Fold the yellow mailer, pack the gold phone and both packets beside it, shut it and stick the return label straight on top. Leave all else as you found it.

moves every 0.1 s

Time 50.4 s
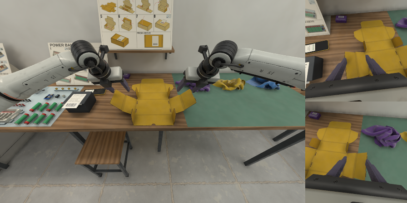C543 R543581367490586551599510504076e608529286 L455580367509586551600491497076e389543289 E500543

R492473490503484495500 L515470502503517504500
R486481482505474492490 L526480504504526505460
R482492476506470491500e511495489 L534492506505530506460
R481500473507469491500 L538501506506531507460
R480504472507469491500 L538508506506532507500
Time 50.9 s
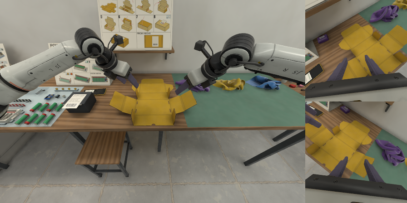C543 R534575355477582552585491552066e613526281 L471574369526583549585504448059e395540293 E500543

R480507472506469491500 L538513506506532506460
R480507473506470491500 L535517506506531506460
R480508473506470491500 L533521505506531506464
R480508472506469491500 L529525504506531506500
R480509472506469491500e500498499 L526529504506531507500
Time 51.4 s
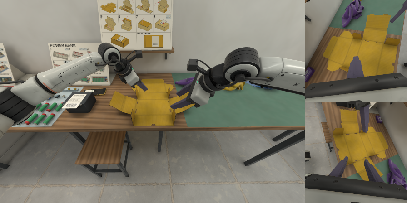C543 R523579340463582544539471587066e616528278 L489586372542583537540520410000e404544298 E500543

R479509473506469491500 L523532503506532507500
R479508473506471491500 L520534502505530506500
R480508472504480494500 L519535503504521504500
R482508474502490497500 L517534502503511502500
R489505484501496499500 L510530501
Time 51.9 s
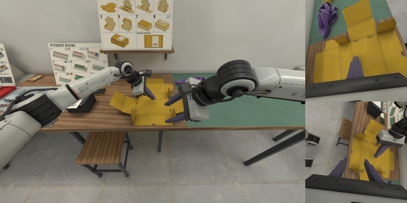C543 R512583325458583536500461592066e613528280 L500605373547585525500528404000e416552301 E500543

L503524500
L500516500
R499503500 L500508498
R493520500 L499505488
R487537501 L500504476
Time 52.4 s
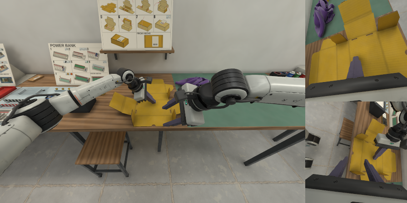C543 R510590325458583536500461592066e612530282 L500610370548584526501529404000e415555300 E500543

R483544500 L500505470
R484542500500500500500e485518515 L500504471
R490525500e490511508 L499504480
R497507500e498503502
Re502501499
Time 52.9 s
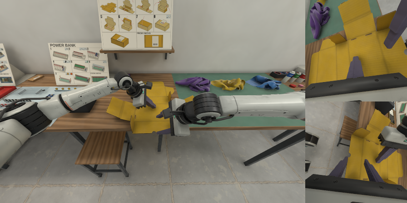C543 R504603325458583536500461592066e606537288 L500610361547584526501529404000e409556298 E500543

hold
L500504498
R500502500
R501514501500499500500 L500505498
R502525502 L500506498
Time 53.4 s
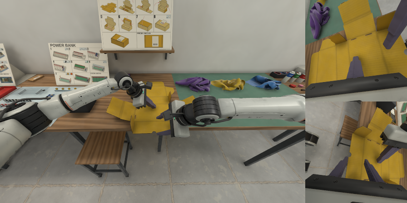C543 R505608325458583535499461592066e606539287 L500610361548584526501529404000e409556298 E500543

R502524501
R500515501
R500505507
R500496512
R500489510e499489502
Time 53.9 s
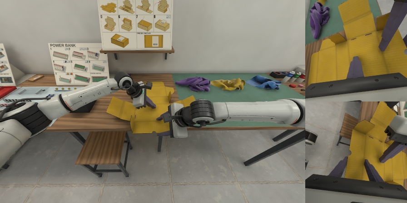C543 R505612328457584535499461592067e606542288 L500610361548584526501529404000e409556298 E500543

R500484506
R500481508
R500480510500500500500
R500480514497501500500
R500482517494501500500
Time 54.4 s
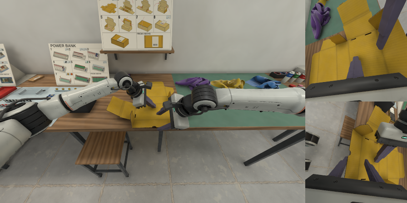C543 R505603331458585530498466594067e605536289 L500610362548584527501530405000e409556298 E500543

R500485521491501500500
R499488522489501500500
R499491522488501500500
R499494521487501500500
R500498520486501500500
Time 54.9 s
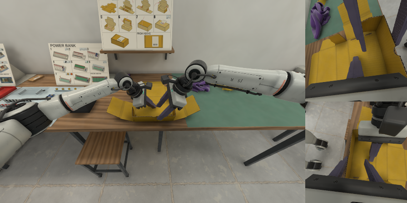C543 R505598341458590509499490599066e598534294 L500610362548584527501530405000e409557298 E500543

R499501518486500500500
R499507511492500500500
R499512502498501502460
R496511489500501508500
R491506480500501514460
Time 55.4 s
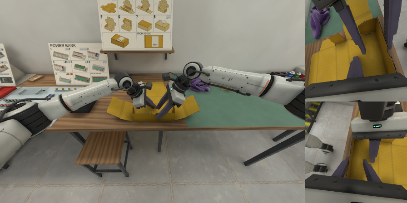C543 R503602341451587499499501600045e594538296 L500610362548584527501530404000e409557298 E500543

R481503484500501513460
R472503493500500510478
R467503497500500509500e490509505
R469503497500500508500 L500506498
R481502498501500505500
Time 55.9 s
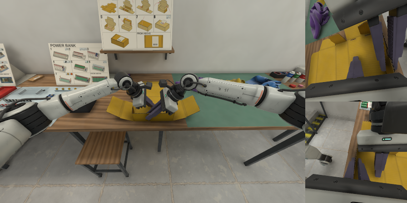C543 R489603336436577499499500600013e595545295 L500610361548584526501529404000e409556298 E500543

R493501500
hold
R500500501499500500487
hold
R500500502
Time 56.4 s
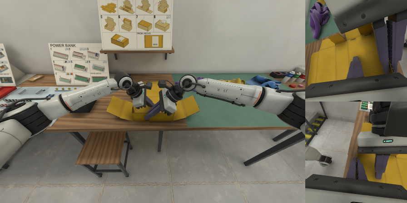C543 R489603337436577499499500600003e594546295 L500610361548584526501529404000e409557298 E500543

hold
R500500500500500500500
hold
hold
L500491498
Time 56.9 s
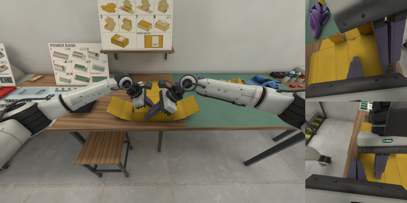C543 R489603337436577500499500600003e594546295 L500610361547584526501529404000e409556298 E500543

L499475498
L495459500
L489455502499500501540
R499501499 L481467510498500504540
R499501498 L473484517497499507540
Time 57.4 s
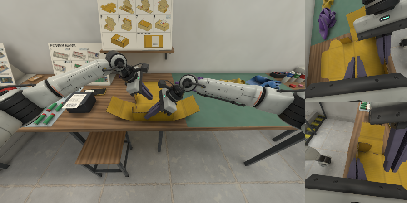C543 R489603337436577500499499600003e594545295 L493591364544587524500527404019e407547299 E500543

L470492521496499509540
R500501497499501500500 L469493522496499509540
R500501497 L469494521497498509537
R500501498 L469498521497498509500
L473508519497498509500
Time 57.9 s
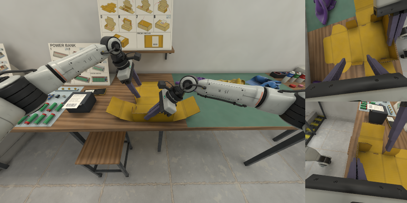C543 R488603336436577501500499600003e595545295 L477589375528594518499519402085e414539302 E500543

R500501499 L479520515497498510500
L487530509497499510500
L495535504497499509500
L499534501
L500528499500499502500
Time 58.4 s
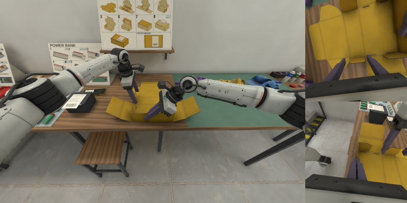C543 R488603335436577501500500600003e595545295 L472605378514598514499514401085e424542305 E500543

L499516492
L500504487
L500494488502500500500
L500489490503500500500
L500488490504500499500
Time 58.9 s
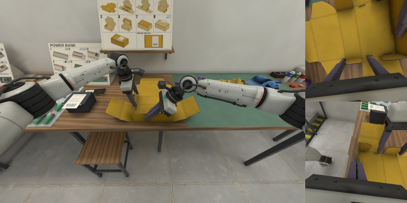C543 R488603335436577499499500600003e595545295 L472605373514597518499518402086e416543303 E500543

L501489489504501499500
L501489487500501500500
L501489485495500500500
L501489484490500500500
L501491481486501500500
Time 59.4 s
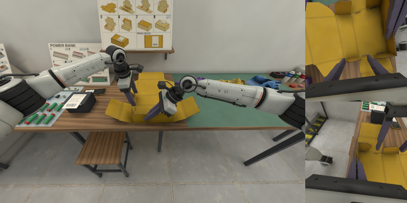C543 R488603334436577498498501600003e595546295 L471598367514598513499514401087e412541302 E500543

L501495479486501500500
L501498479488500500500
L500502479
L500505480
L499508481
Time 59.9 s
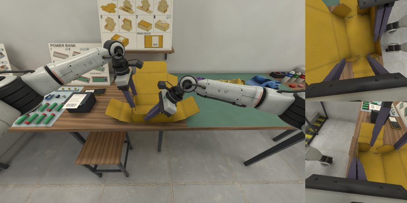C543 R488603334436577498498501600003e594546295 L472594359515599505499505400086e411539302 E500543

L499510482
L499511483
L499512484495500501488
L499511488
L499509492495500500482
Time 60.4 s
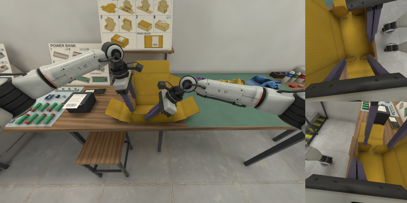C543 R488603334436577498498501600003e594546295 L472594353514599504499504400085e407539300 E500543

hold
hold
hold
hold
hold
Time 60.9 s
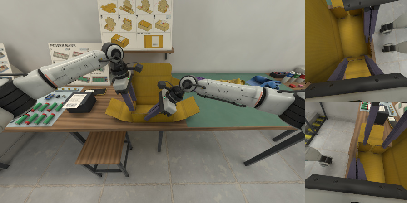C543 R488603335436577499499501600003e594546295 L472595351515599501499501400068e407540300 E500543

hold
hold
R500500502501501500521
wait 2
R500501502500501500500
R500501501
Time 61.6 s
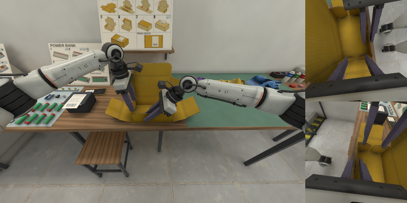C543 R488603336436577500500500600024e595545295 L472595351515599501499501400068e407540300 E500543

hold
R503488500
R509467500
R517454501
R526455502
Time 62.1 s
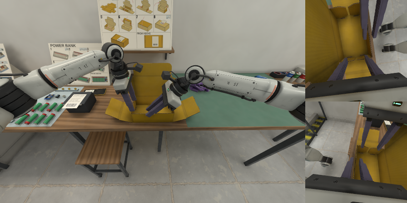C543 R493591335436577501500500600024e598540293 L472595351515599501499501400068e407540300 E500543

R535463502498503500518
R543473502496509499500
R548482504494517498500
R551488506491524498500e531486470
R552494507490528498500
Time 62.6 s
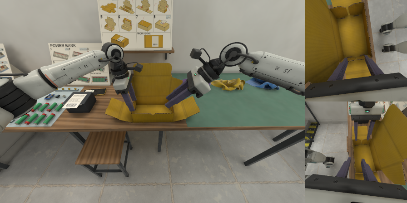C543 R517576337438578510525508596042e614532281 L472595351515599501499501400068e407540300 E500543

R553497508490529498500
R553500509489529498500
R553502510489529497500
R552503511489529497500
R552504512490529497500
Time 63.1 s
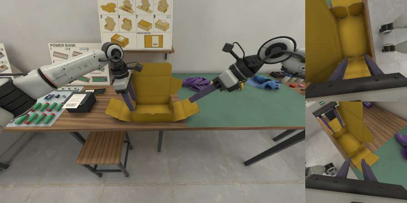C543 R546576341451584525573523565042e624530266 L472595351515599501499501400068e407540300 E500543

R552506513490529497500
R551509513489529497500e504497492
R541518515489529497500e500495499
R524531518490529497500e494498511
R508543516493523498500
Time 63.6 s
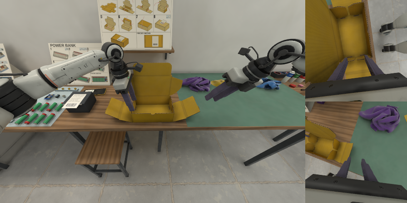C543 R570584349471591529596527511042e625529264 L472595351515599501499501400068e407540300 E500543

R497550510497511499500
R493542504
R495520501
R498504500
hold
